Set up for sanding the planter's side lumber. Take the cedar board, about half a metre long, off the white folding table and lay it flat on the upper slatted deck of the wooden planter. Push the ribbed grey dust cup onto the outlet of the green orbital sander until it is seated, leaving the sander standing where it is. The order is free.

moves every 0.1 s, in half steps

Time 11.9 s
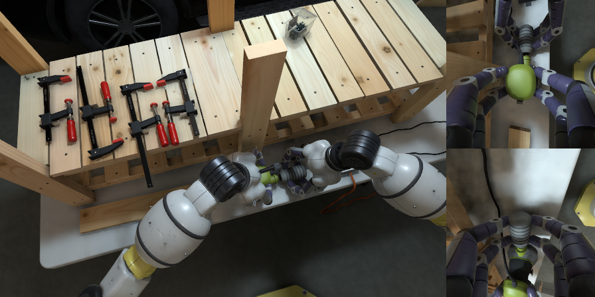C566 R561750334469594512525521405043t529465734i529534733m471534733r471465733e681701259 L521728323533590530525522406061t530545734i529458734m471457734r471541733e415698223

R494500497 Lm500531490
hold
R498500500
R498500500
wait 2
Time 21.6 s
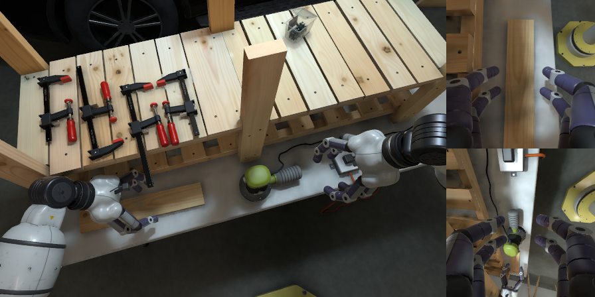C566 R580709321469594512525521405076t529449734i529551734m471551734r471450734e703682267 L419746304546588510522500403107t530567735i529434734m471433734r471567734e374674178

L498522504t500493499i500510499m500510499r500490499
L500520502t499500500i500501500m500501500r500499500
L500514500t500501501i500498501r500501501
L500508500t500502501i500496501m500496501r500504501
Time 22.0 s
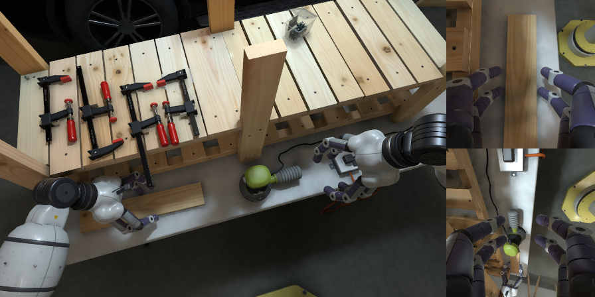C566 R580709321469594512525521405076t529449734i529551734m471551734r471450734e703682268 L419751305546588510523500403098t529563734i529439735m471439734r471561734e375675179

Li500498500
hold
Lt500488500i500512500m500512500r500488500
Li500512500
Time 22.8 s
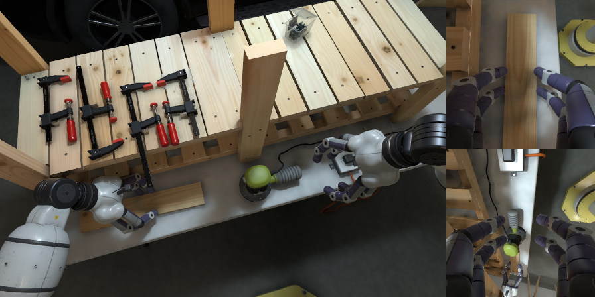C566 R580709321469594512525521405076t529449734i529551734m471551734r471450734e703682267 L418751305546588511523500403063t530545734i529457734m471445734r471555735e375675178

Lt500485495i500525492m500535492r500465492
Lt500483495i500525492m500538490r500462490
Li500515495
Lt500498499i500504499m500536491r500464491
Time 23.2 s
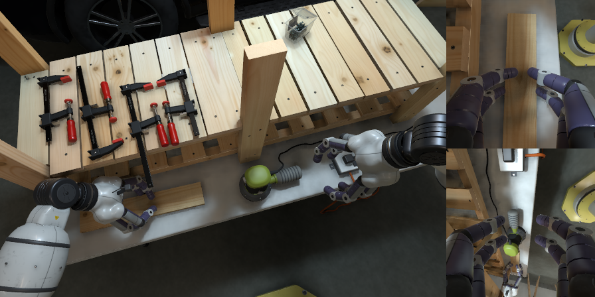C566 R580709321469594512525521405076t529449734i529551734m471551734r471450734e703682267 L419751305546588511523500403020t530528728i529482726m471446734r471554734e375675178

Lt500503501i500495502m500532492r500468492
Lt500506502i500492503m500529493r500471493
Lt500506502i500491503m500527494r500473494
Lm500526494r500474494
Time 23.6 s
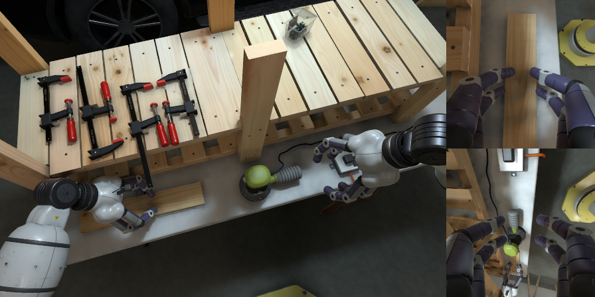C566 R580709321469594512525521405076t529449734i529551734m471551734r471450734e703682267 L419751305546588511523500403035t530534730i529474729m471446734r471554734e375675178

Lt500499500i500501500m500530493r500470493
Lt500496499i500506498m500534492r500466492
Lt500495498i500508497m500535491r500464491
Lt500497499i500505498r500465491
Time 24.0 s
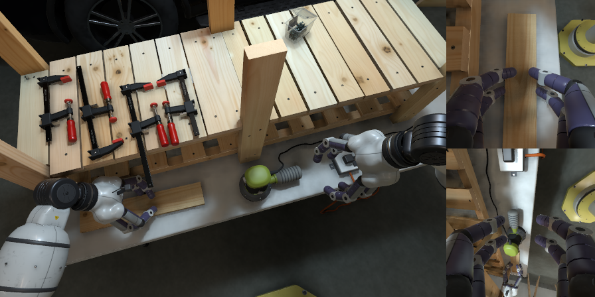C566 R580709321469594512525521405076t529449734i529551734m471551734r471450734e703682267 L419751305546588511523500403027t530531729i529478727m471446734r471554734e375675178

Lt500501500i500499500m500532492r500468492
Lt500503501i500495502m500530493r500470493
Lt500504502i500494503m500528494r500472494
Lt500503501
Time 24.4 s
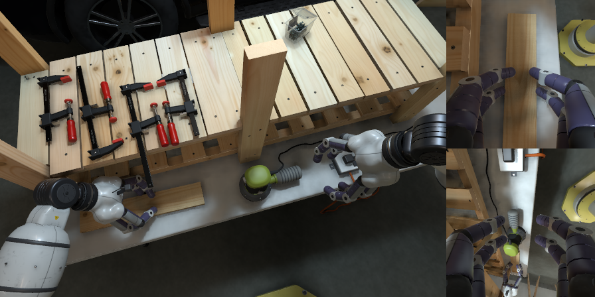C566 R580709321469594512525521405076t529449734i529551734m471551734r471450734e703682267 L418751305546588511523500403033t530533731i529475729m471446734r471554734e375675178

Lt500501500i500499500m500530493r500470493
Lt500499499i500501499
Lt500498500i500503499m500531493r500469493
Lt500497499i500504498m500533492r500467492
Lr500466492
Lt500499500i500501500m500532493r500468493
Lt500501501i500498501m500530493r500469493
Lt500502501i500497501r500470493
Lt500503501i500496502m500528494r500472494
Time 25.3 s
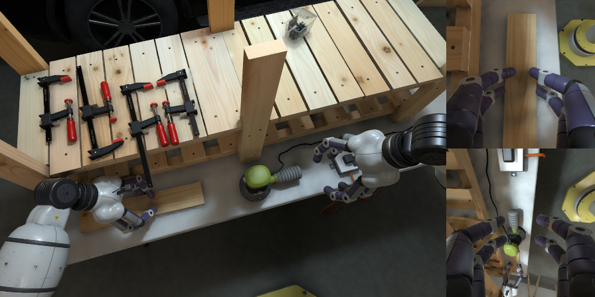C566 R580709321469594512525521405076t529449734i529551734m471551734r471450734e703682267 L418751305546588511523500403030t530532730i529476728m471446734r471554734e375675178

Li500496501m500527494r500473494
Lt500502500i500497501
Lt500501500i500499500m500528494r500472494
Lt500498499i500503499m500530493r500470493
Lt500496499i500506498m500534492r500466492
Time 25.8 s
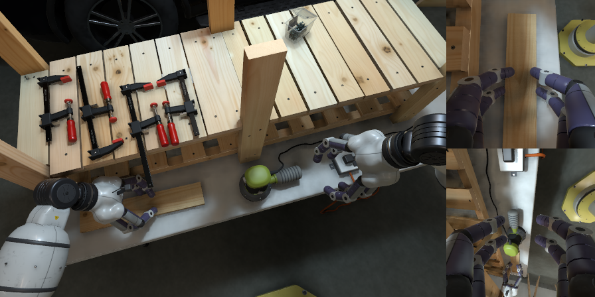C566 R580709321469594512525521405076t529449734i529551734m471551734r471450734e703682267 L418751305546588511523500403035t530534730i529473729m471446734r471554734e375675178

Lt500495499i500507498r500465492
Li500504499r500466492
Lt500501500i500499500m500532492r500468492
Lt500504501i500495502m500529494r500471494
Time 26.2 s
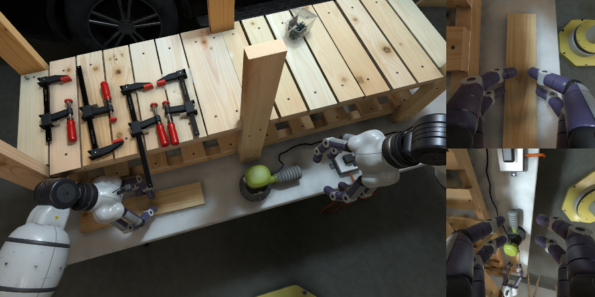C566 R580709321469594512525521405076t529449734i529551734m471551734r471450734e703682267 L418751305546588511523500403025t530530730i529479727m471446734r471554734e375675178

Lt500506502i500492503m500526495r500474495
Li500493502m500525495r500475495
L500494498t500501500i500498500m500526494r500473494
L500488496t500498499i500503499m500529494r500470494
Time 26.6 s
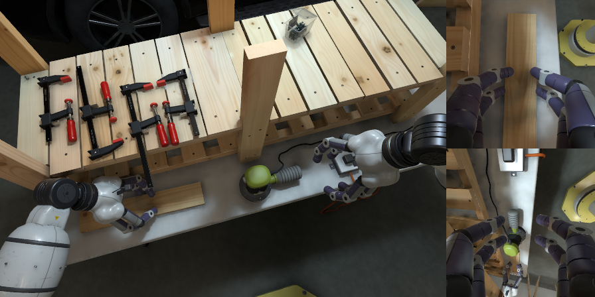C566 R580709321469594512525521405076t529449734i529551734m471551734r471450734e703682267 L418751305546588511523500403038t530535731i529472730m471446734r471554735e375675178

L503476490t500496499i500506498m500532493r500468493
L506464481t500495499i500507498m500534492r500466492
L507456471t500497499i500504499m500533492
L508456465t500500499i500499500m500531493r500469493
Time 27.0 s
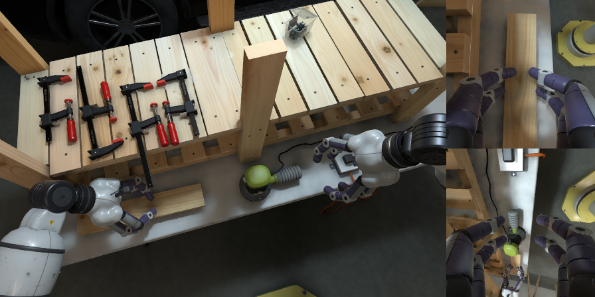C566 R580709321469594512525521405076t529449734i529551734m471551734r471450734e703682267 L419746302545588511523500403027t530531730i529478728m471446734r471554734e372671174

L510464467t500504501i500495502m500528494r500472494
L507476477t500505502i500493502m500526495r500474495e492486483
L502486486498502498500t500504501
L501494494t500500499i500500499m500528494r500472494
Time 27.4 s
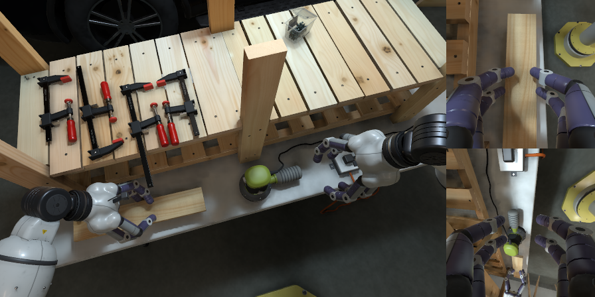C566 R580709321469594512525521405076t529449734i529551734m471551734r471450734e703682267 L421739296545588511523501403037t530535731i529472730m471446734r471554735e369666170

Lt500497499i500504499m500530493r500470493
Lt500495499i500507498m500534492r500466492
Lt500494499i500508498m500536491r500464491
Lt500497499i500505498m500535491r500465491
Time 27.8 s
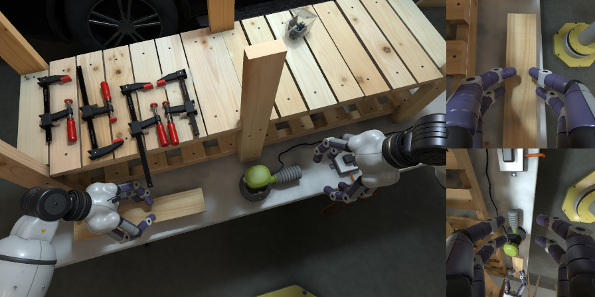C566 R580709321469594512525521405076t529449734i529551734m471551734r471450734e703682267 L421739296546588511523500403026t530530730i529478728m471446734r471554734e369667170

L500494498t500502501i500498501m500531493r500469493
L498484496500502500500t500506501i500492502m500527494r500473494
L497468490500504500500t500507502i500490503m500525495r500475495
L496448483500508500500t500505501i500492502m500523495r500476495
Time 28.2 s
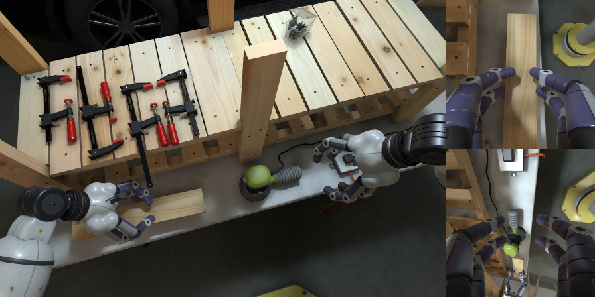C566 R580709321469594512525521405076t529449734i529551734m471551734r471450734e703682267 L421736295546588510521500402035t530534731i529473729m471446734r471554735e369665169

L495428475500512500500t500499500i500501500m500529494r500471494
L493408471500514502500t500493498i500509497m500535491r500465491
L494396467498514500500t500492497i500511496m500537490r500463490
L496388463498516500500m500536491r500464491
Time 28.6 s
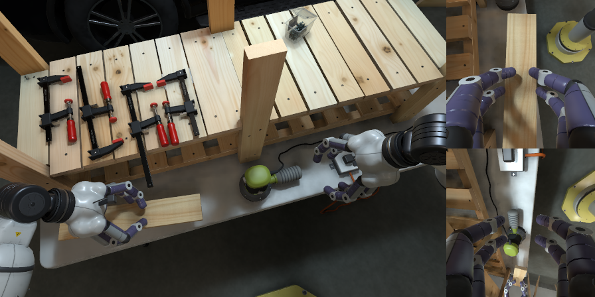C566 R580709321469594512525520405076t529449734i529551734m471551734r471450734e703682267 L420722290546588508514501401029t530531730i529476728m471446734r471554734e365654167

L496386463498516498500t500501500i500500501m500533492r500467492
L498386466498516498500t500504502i500494502m500530493r500470493
L499384470496514498500t500506502i500492503m500528494r500472494
L507388473496512500500i500493502m500526495r500474495
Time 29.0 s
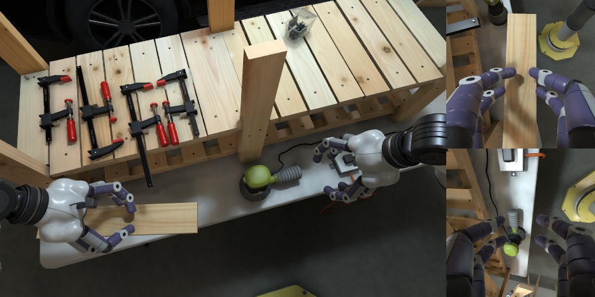C566 R580709321469594512525520405076t529449734i529551734m471551734r471450734e703682267 L420695282547588503503502400031t530532730i529476728m471446734r471554734e361642165

L515390477496512500500i500496501m500526494
L522386484498510498500t500498500i500503499m500531493r500469493
L529396495t500495499i500507498m500534492r500466492e514534558
L535408508i500508497m500535491r500464491e522550579
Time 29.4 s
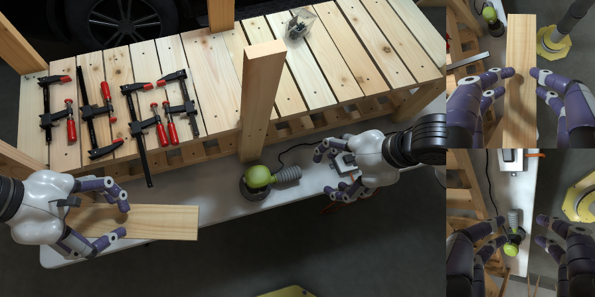C566 R580709321469594512525520405076t529449734i529551734m471551734r471450734e702682268 L423673279547589501498502400031t530532730i529476728m471446734r471554734e362641170

L540422520i500504498m500534491r500466491e524542591
L541434533496500500500t500502501i500498501m500531493r500469493
L542438543t500504501i500494503m500528494r500471494
L542448557498498498500t500506502i500492503m500525495r500474495
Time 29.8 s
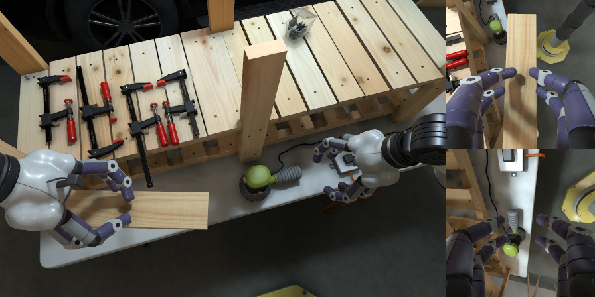C566 R580709321469594512525520405076t529449734i529551734m471551734r471450734e702682268 L432658284546589500498501400029t530532730i529477728m471446734r471554734e367647189

L542454577498494498500i500493502r500475495
L540460591500494500500t500502500i500497500m500526494r500474494
L533466602500492500500t500497498i500503498m500530493r500470493
L525474607502492500500t500495498i500508497m500533492r500467492e544482593
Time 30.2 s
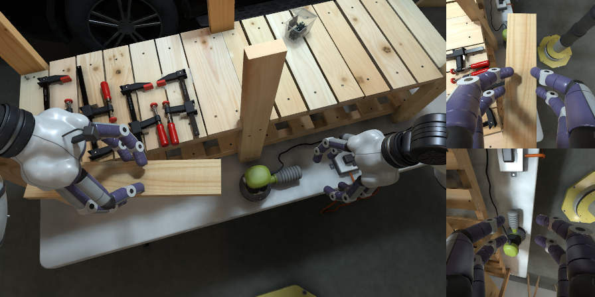C566 R580710321470595512525520405076t529449734i529551734m471551734r471450734e702682268 L439649303547588500502499400037t530535731i529472729m471446734r471554734e377648213

L514480610504490500500t500494498i500509497m500536491r500464491e532460574
L510482614504490500500r500463491e520438556
L506486615506490501500t500498500i500502500m500535491r500465491e513424546
L500490615506490503500t500502501i500497501m500532492r500468492e514422538
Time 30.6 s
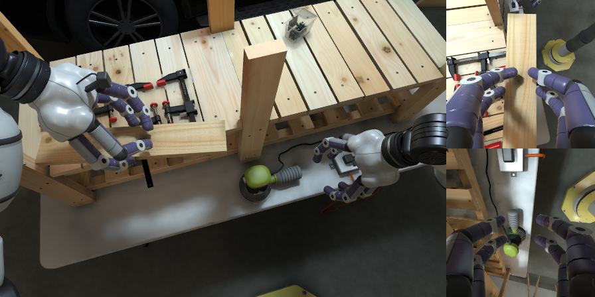C566 R580710321470594512525520405076t529449734i529551734m471551734r471450734e702682268 L442646326548588500506497400023t530529729i529480727m471446734r471554734e384636229

L498492614508488503500t500504501i500494502m500529493r500471493e520426540
L502492615510488501500t500505501i500493502m500527494r500473494e531444548
L510496612510488503500t500504501i500494502m500526494r500474494
L522498609508488503500t500500501i500500501m500529493r500470493
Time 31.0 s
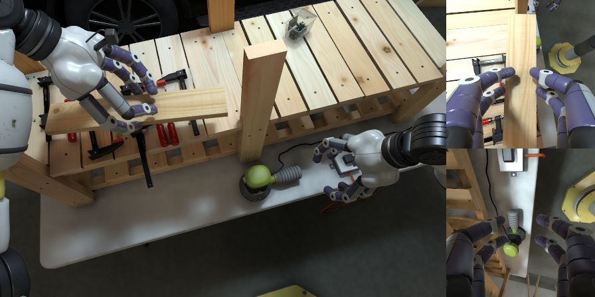C566 R580709321469594512525520405076t529449734i529551734m471551734r471450734e702682268 L443644350548588503511497401035t530534730i529473729m471446734r471554734e393623243

L539500607t500496499i500506498m500534492r500466492
L553500600508492505500t500494498i500508497m500535491r500464491
L568502592t500497499i500504498m500534492r500466492
L580502577t500501501i500499501m500532493r500468493
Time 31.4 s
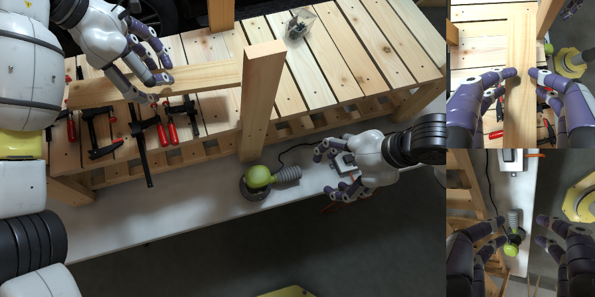C566 R580710321469594512525520405076t529449734i529551734m471551734r471450734e702682268 L451645368548587504514497401025t530530729i529479727m471446734r471554734e410617258

L589502568t500504501i500495502m500529493r500471493
L598504559506498505500t500505501i500494502m500527494r500473494
L605506552t500504501i500494502m500526495r500474495
L610508544t500501501i500498501m500527494r500472494
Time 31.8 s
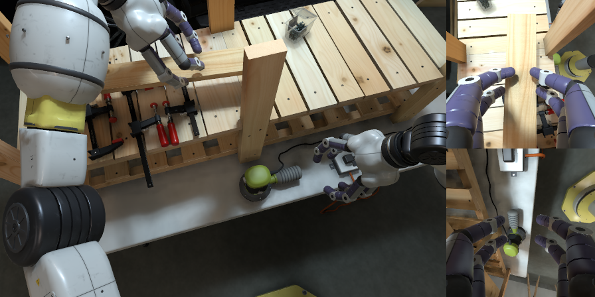C566 R580709321469594512525520405076t529449734i529551734m471551734r471450734e702682268 L473645383547588505515498401035t530534730i529474729m471446734r471554734e427613268

L609508538t500497499i500504498m500532492r500467492
L609510534504496500500t500495498i500507497m500534491r500466491
L611512530504494500500i500505498m500534492r500466492
L616516529504492500500t500499500i500501500m500532492r500467492
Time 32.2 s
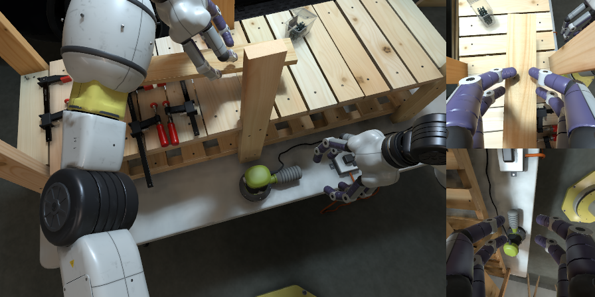C566 R580709321469594512525520405076t529449734i529551734m471551734r471450734e702682268 L496648390546589507517499401027t530530729i529478727m471446734r471554734e441612274

L616520527504488500500t500501501i500498501m500531493r500469493
L612526526502484498500t500503501i500497501m500530493r500470493
L606530526502480498500t500503501i500496502m500528494r500472494
L598536523502478498500t500503501i500496502m500527494r500473494
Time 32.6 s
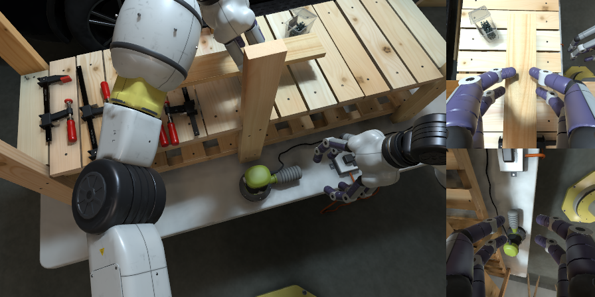C566 R580709321469594512525520405076t529449734i529551734m471551734r471450734e702682268 L519653396545589512527499404031t530533730i529476728m471446734r471554734e452615278

L587542517502478498500t500501501i500498501m500528494r500472494
L565550513504482498500t500499499i500501499m500530493r500470493e510546503
L543552511504488498500t500498499i500502499r500469493
L523550507r500470493
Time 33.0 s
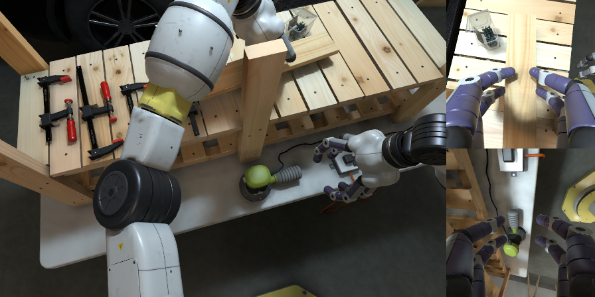C566 R580709321469594512525520405076t529449734i529551734m471551734r471450734e703682267 L534662399542589518540500408032t530533730i529475729m471446734r471554734e456621279

L508546503m500531493r500469493
L500538500i500501500
L498528500500500498500
L500514500
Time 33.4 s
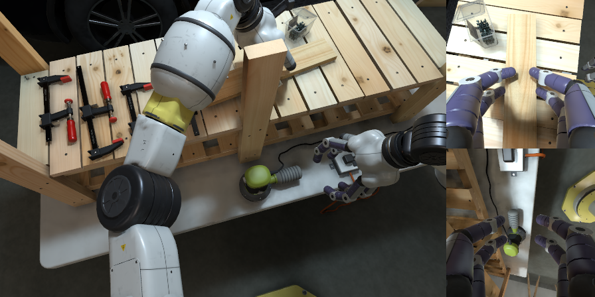C566 R580709321469594512525521405076t529449734i529551734m471551734r471450734e703682267 L535670400543588519540500408031t530532730i529476728m471446734r471554734e455626279

L500508498m500530493r500470493
Li500499500
Lt500501500
hold
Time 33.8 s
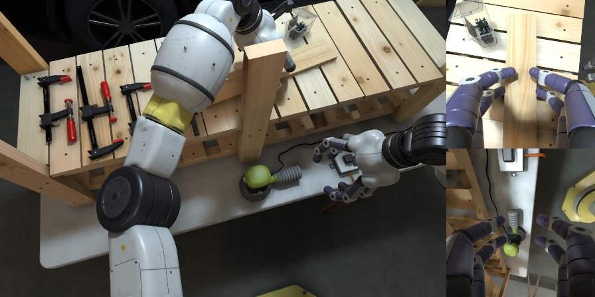C566 R580709321469594512525521405076t529449734i529551734m471551734r471450734e703682267 L535671400543588519540500408032t530533730i529475729m471446734r471554734e455627279

L500500500
Lt500498500i500502500m500532493r500468493
Li500503499m500533492r500467492
Lt500497500i500503499r500466492
Lt500499500i500501500m500532493r500468493
Lt500503501i500496501m500528494r500471494
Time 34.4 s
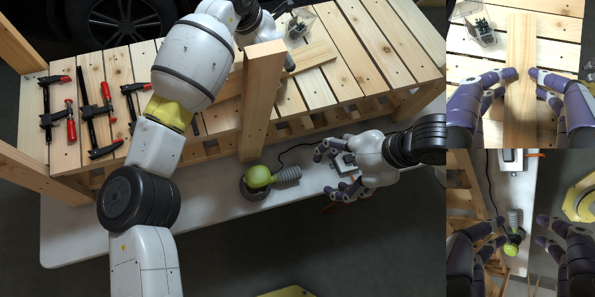C566 R580709321469594512525521405076t529449734i529551734m471551734r471450734e703682267 L535671400543588519540500408027t530530730i529478728m471446734r471554734e455627279

Lt500516503i500481505m500513498r500486498
Lt500528504i500465506m500496500r500504500
Lt500528503i500464505m500490500r500510500
Lm500489500r500511500
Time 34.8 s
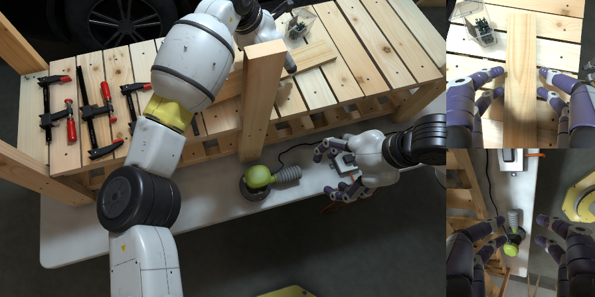C566 R580709321469594512525521405076t529449734i529551734m471551734r471450734e703682267 L535671400543588519540500408093t530561734i529442735m471440734r471560735e455627279

Lr500508500
Lm500497500r500502500
hold
Lm500501500
hold
L500498500
L498496500
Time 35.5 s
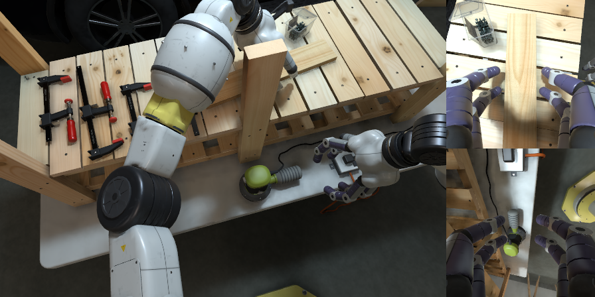C566 R580709321469594512525521405076t529449734i529551734m471551734r471450734e703682267 L535671400543588519540500408102t530564734i529436735m471435735r471565735e455627279

L496488500
L494478499
L490464497
L484454496
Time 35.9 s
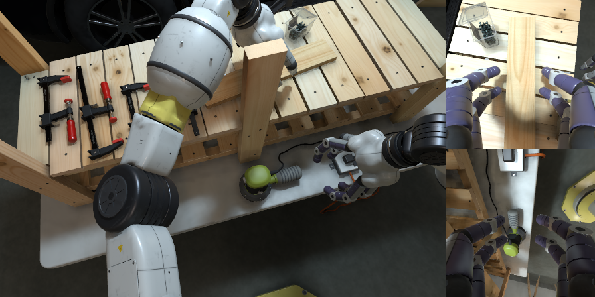C566 R580709321469594512525521405076t529449734i529551734m471551734r471450734e703682267 L533666399543588519540500409102t530564734i529436735m471435735r471565735e454625279

L474446495
L465440492
L455438489
L449436486
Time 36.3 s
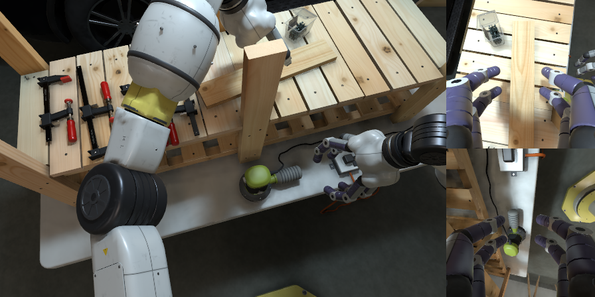C566 R580709321469594512525521405076t529449734i529551734m471551734r471450734e703682267 L525653397543588520541501409102t530564734i529436735m471435735r471565735e450619278

L443434484
L439434483
L443436484
L449444486
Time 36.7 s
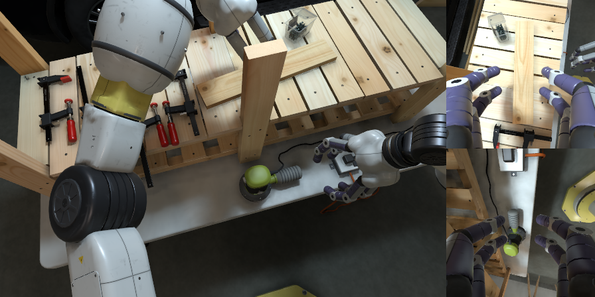C566 R580709321469594512525521405076t529449734i529551734m471551734r471450734e703682267 L513639394543588520540501409102t530564734i529436735m471435735r471565735e442613275

L463456490
L475472493
L486486496
hold
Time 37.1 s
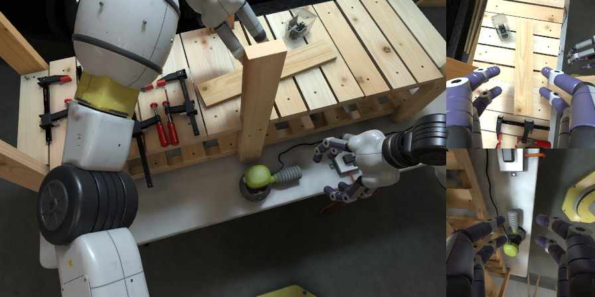C566 R580709321469594512525521405076t529449734i529551734m471551734r471450734e703682267 L508634393543588519540500409102t530564734i529436735m471435735r471565735e440609274

hold
hold
hold
hold
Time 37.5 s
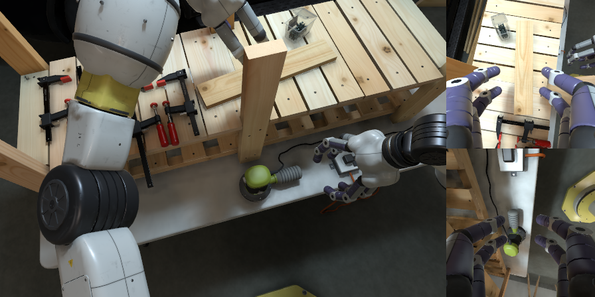C566 R580709321469594512525521405076t529449734i529551734m471551734r471450734e703682267 L508634393543588519540500408102t530564734i529436735m471435735r471565735e440608274

hold
hold
hold
hold
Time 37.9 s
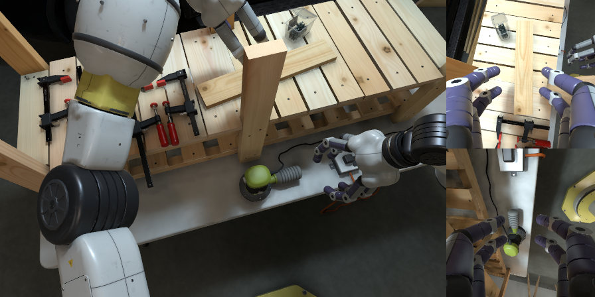C566 R580709321469594512525521405076t529449734i529551734m471551734r471450734e703682267 L508634393543588519540500408102t530564734i529436735m471435735r471565735e440608274

hold
hold
hold
hold
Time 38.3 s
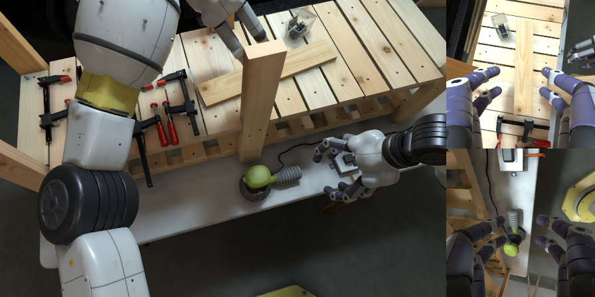C566 R580709321469594512525521405076t529449734i529551734m471551734r471450734e703682267 L508634393543588519540500408102t530564734i529436735m471435735r471565735e440608274

done
